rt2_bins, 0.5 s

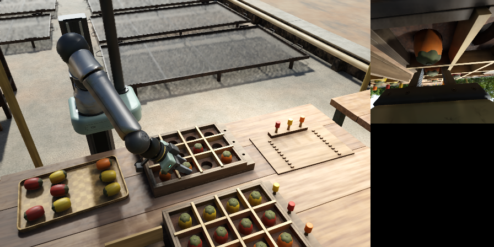R 596 252 57, 1 70 -71, -100 2 0, 45. Base. Camera 1307 -20 802, -75 29 -59, 37 93 -1

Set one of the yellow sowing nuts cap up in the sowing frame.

0 128 124 144 128 128 129 155 128 128 128
